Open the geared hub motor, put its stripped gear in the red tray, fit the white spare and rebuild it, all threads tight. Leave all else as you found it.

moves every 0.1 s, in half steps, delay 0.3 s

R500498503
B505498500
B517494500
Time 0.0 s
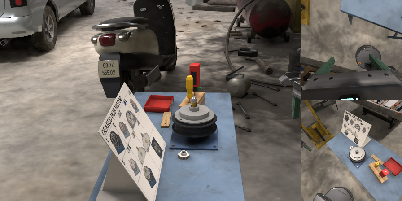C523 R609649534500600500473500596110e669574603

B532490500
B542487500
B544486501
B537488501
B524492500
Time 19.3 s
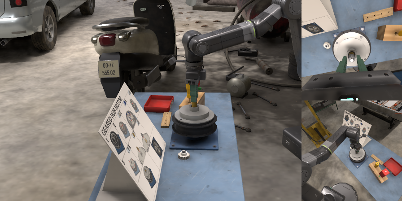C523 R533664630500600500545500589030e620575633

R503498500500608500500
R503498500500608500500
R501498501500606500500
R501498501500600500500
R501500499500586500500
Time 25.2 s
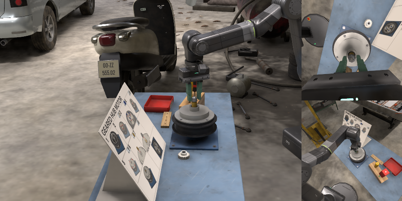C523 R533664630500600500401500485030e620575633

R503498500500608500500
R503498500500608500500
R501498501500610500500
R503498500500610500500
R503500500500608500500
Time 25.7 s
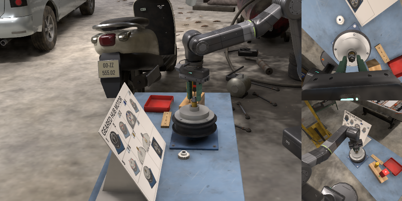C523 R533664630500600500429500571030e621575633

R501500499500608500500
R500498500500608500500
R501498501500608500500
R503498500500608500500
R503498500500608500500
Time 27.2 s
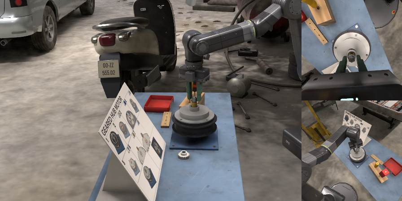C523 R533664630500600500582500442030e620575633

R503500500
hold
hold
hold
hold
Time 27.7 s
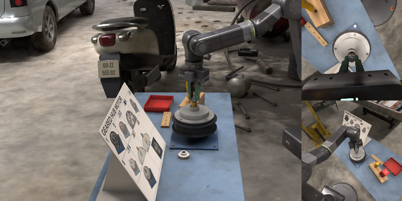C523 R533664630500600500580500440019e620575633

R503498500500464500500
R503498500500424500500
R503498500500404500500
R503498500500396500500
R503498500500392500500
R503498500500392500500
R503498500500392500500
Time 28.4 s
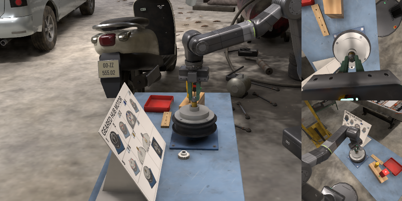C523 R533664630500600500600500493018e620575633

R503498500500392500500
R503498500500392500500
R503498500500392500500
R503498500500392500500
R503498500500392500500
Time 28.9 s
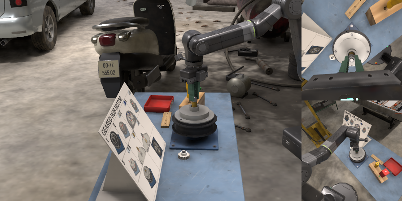C523 R533664630500600500565500576018e620575633

R503498500500390500500
R503498500500390500500
R503498500500392500500
R503498500500392500500
R503498500500392500500
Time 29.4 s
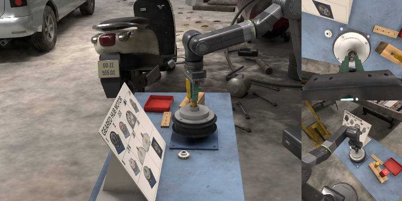C523 R533664630500600500458500591018e621575633

R503498500500392500500
R503498500500392500500
R503498500500392500500
R503498500500392500500
R501498501500390500500
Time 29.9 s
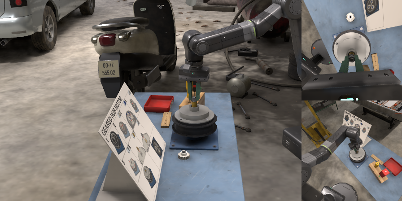C523 R533664630500600500401500510018e621575633

R501498501500390500500
R501498501500394500500
R501498501500402500500
R503498500500414500512
R503498500500448500500
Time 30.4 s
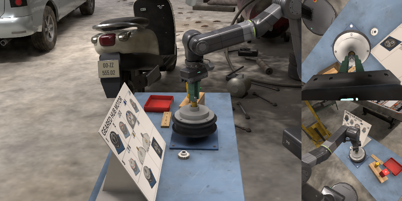C523 R533663630500600500441500419018e620575633

hold
hold
hold
hold
R501498501500536500500
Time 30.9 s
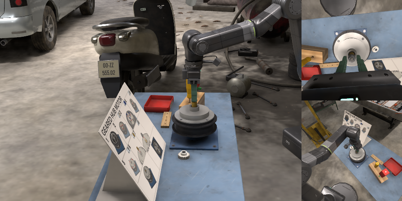C523 R533663630500600500488500401030e621575633

R501498501500576500500
R501500499500596500500
R501500499500604500500
R503498500500608500500
R501498501501608501500
R501498501500608500500
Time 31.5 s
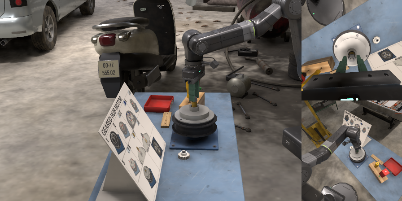C523 R533663630500600500444500417030e620575633

R503498500500608500500
R503498500500608500500
R503498500500608500500
R501500501500608500500
R501500501500608500500
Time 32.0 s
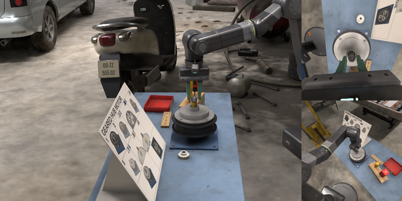C523 R533663630500600500401500516030e621575633

R503498500500608500500
R503498500500608500500
R501498499500608500500
R501500499500610500500
R503500500500610500500
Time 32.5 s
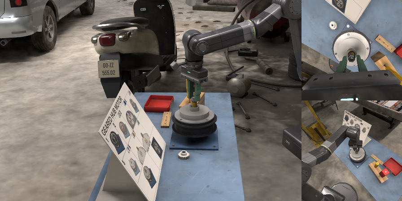C523 R533663630500600500454500589030e621575633

R501498501499608501500
R501498501499608501500
R503498500500608500500
R503498500500608500500
R503498500500608500500
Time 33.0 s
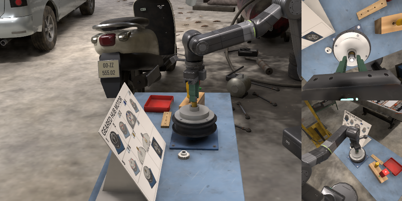C523 R533663630500600500554500584030e621575633

R503498500500608500500
R501500501500606500500
R501500501499600501500
R503498500499586501500
R503498500500550500500
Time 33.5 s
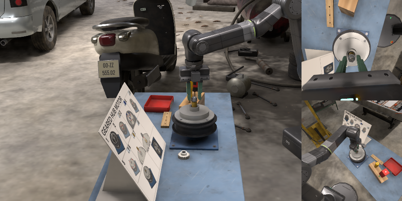C523 R533663630500600500599500486030e620575633

R501498499
R501498499500502500500
R503498500500500500470
hold
hold
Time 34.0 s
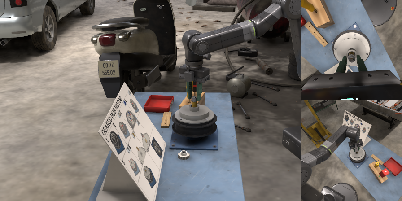C523 R533663630500600500580500440030e621575633

hold
hold
hold
hold
hold
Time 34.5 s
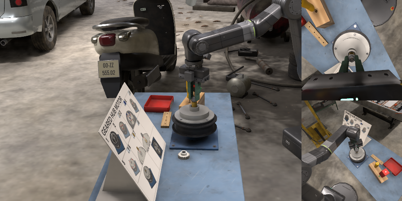C523 R533663630500600500580500440018e621575633

R503498500500466500500
R503498500500428500500
R503498500500408500500
R503498500500402500500
R503498500500398500500
R503498500500396500500
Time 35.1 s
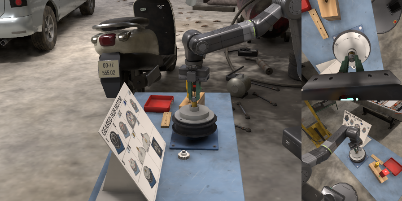C523 R533663630500600500598500481018e621575633

R503498500500396500500
R503498500500398500500
R503498500500398500500
R503498500500396500500
R503498500500396500500
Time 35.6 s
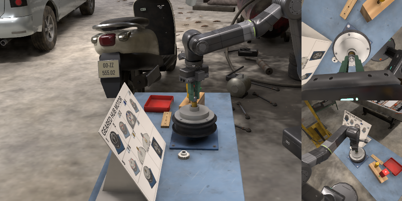C523 R533663630500600500571500571018e621575633

R503498500500396500500
R503498500500396500500
R503498500500398500500
R503498500500398500500
R503498500500396500500
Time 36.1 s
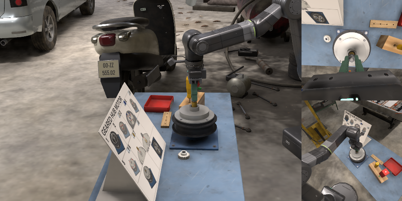C523 R533663630500600500489500599018e621575633

R503498500500396500500
R503498500500396500500
R503498500500396500500
R503498500500396500500
R503498500500398500500
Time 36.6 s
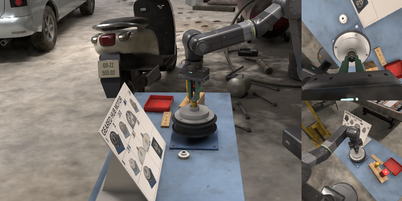C523 R533663630500600500411500545018e621575633

R503498500500398500500
R503498500500396500500
R503498500500398500500
R501498501500406500500
R501498501500418500500
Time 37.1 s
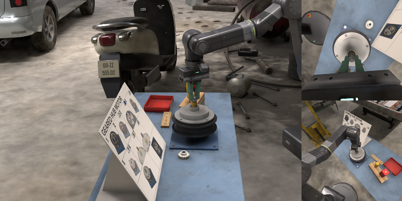C523 R533663630500600500413500450018e621575633

R503496500500452500500
R503492500500484500500
hold
hold
hold
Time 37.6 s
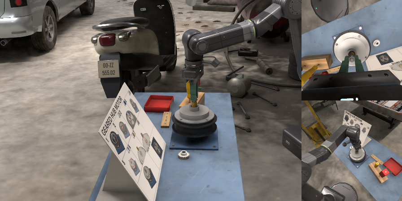C523 R533663630500600500464500407018e621575633

R500492500
R501484499
R503472500
R504462499499502501500
R505458489499510501500
R509464473500518500500
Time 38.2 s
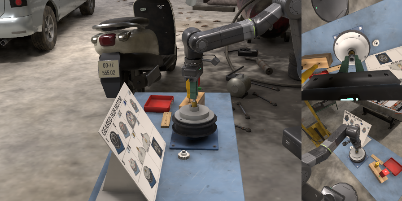C523 R533661630500600500464500407018e621575634

R513492449500532500500
R517522430500544500500
R521544423500550500500
R521556423500550500500
R520564425500550500500
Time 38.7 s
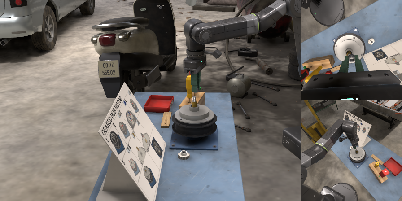C523 R534653624500600500451500413018e624573632

R521568426500550500500
R521568426499548501500
R520568427499548501500
R520568427499550499500
R518568429499548499500
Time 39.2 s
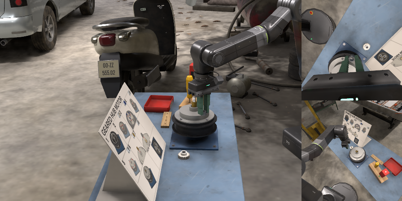C523 R540669603500600501416501446018e623576623

R519568432499546501500
R517568439499542501500
R513566454500532500500
R509562473500520500500
R505550489
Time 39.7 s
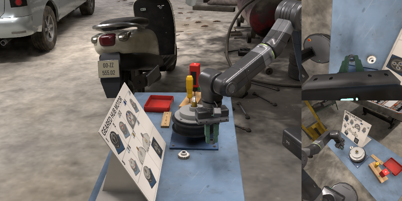C523 R544689583500600500401500489018e618581611

R501536499499502501500
R501520501
R501510501
hold
hold
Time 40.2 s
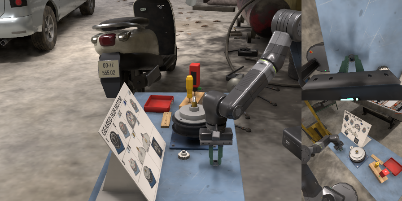C523 R546704575500600500400500505018e613588604

hold
hold
hold
R501498504
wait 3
R501500501500500500518
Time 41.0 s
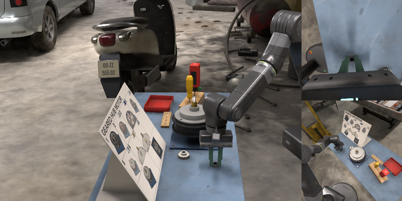C523 R546706576500600500400500505018e613588603

hold
hold
hold
hold
hold
R501490501
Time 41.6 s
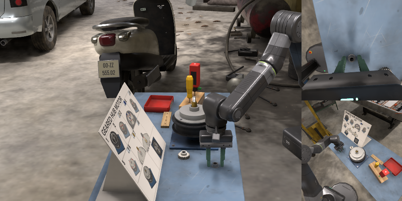C523 R546706576500600500400500505036e612588603

R500480503500502500500
R499462510500508500500
R496446521500516500504
R494430535500528500500
R490424548500540500500
R487422560500550500500
R486422564500554500500
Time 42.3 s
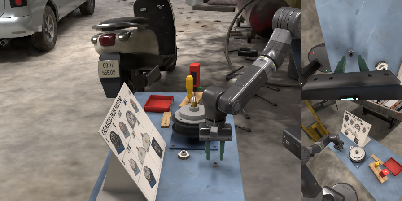C523 R545696579500600500401500515036e616583609

R487424565500554500500
R486426567500554500500
R486426567500556500500
R484428568500558500500
R484434571500560500500
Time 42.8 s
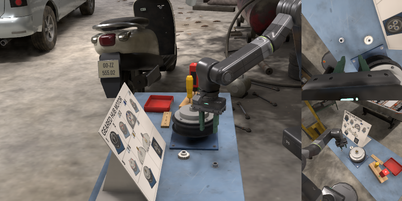C523 R541675595500600500420500559040e622576621

R483442572501562499500
R484456577501566499500
R483472581500568500500
R484488574500562500500
R487502560500550500500
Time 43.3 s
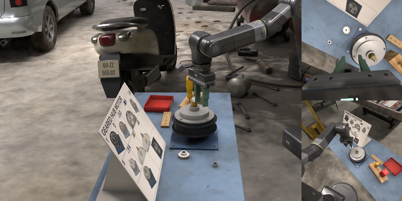C523 R536657614500600500466500594040e624574629

R492506537500532500500
R499506518501516501500
hold
hold
R503498500500500500500
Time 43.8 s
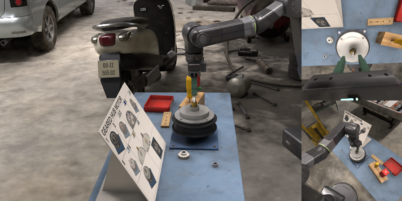C523 R533656630500600499510501600040e622574634

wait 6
R501500499
hold
hold
R503498500
hold
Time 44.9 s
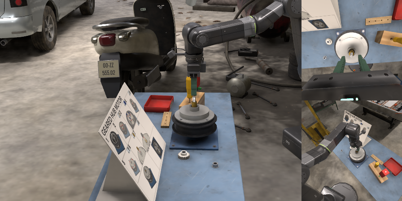C523 R533657630500600500512500599040e622574634

R503500500
R503506500
R503514500
R503530500
R501542501
R501542501
R503536500
R503522500
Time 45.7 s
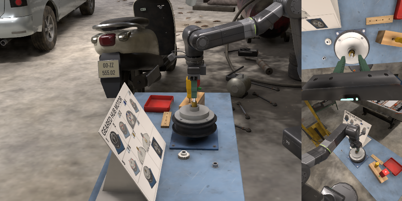C523 R533660630500600500512500599040e621574634

R503510500
hold
hold
R501498499500500500460
hold
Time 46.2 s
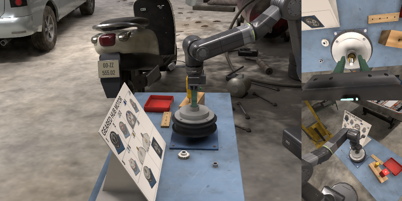C523 R533669630500600500512500599040e619576633

R501500501
hold
hold
hold
hold
hold
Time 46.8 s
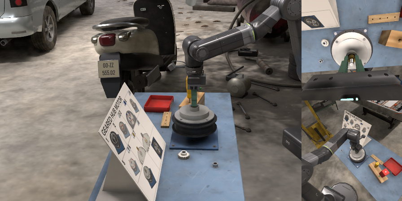C523 R533669630500600500512500599020e619576633

R503484500
R503464500
R501440499
R503428497
R505436489
R508458474
R513490452
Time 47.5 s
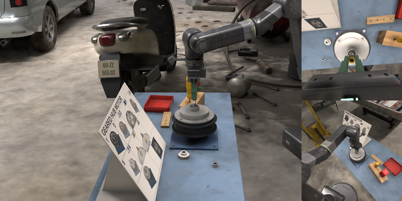C523 R533658630500600500512500599020e622574634

R519518432
R521540423
R521552420
R521560423
R521562426
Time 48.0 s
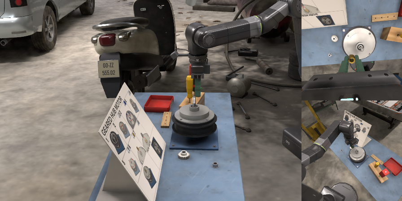C523 R536656618500600500512500599020e625573631

R521562426
R521564426
R521564426
R520564427
R519564432
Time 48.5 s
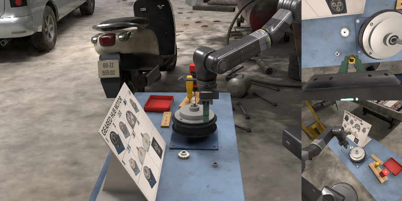C523 R542675594500600501512499599020e622577619

R516564440
R512562456
R508558474
R504548490
R503536500
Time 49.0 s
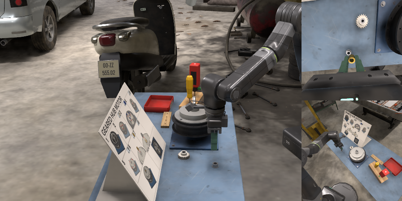C523 R546693577500600501512499599020e617583608

R501520501
R501508501
R501502501
hold
hold
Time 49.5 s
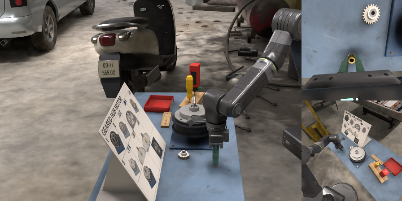C523 R546702575500600500512500599020e614587605

R501498501500500500520
hold
hold
hold
hold
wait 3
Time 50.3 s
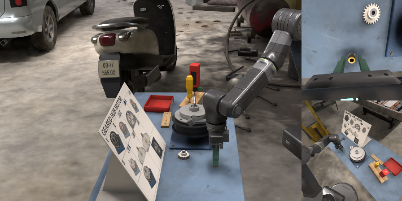C523 R546702575500600500512500599040e614587604

hold
hold
R501500504
hold
R500498503
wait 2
R501488501
R503476503
R500454511
R499432524500500500530
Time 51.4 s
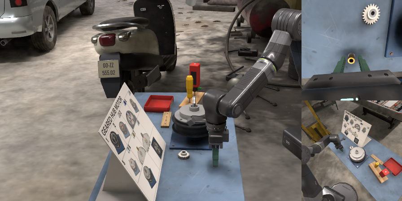C523 R546702576500600500512500599040e614586605

R499420544500502500500
R501418559500504500500
R498420571500504500500
R497424578500504500500
R499434585500506500500
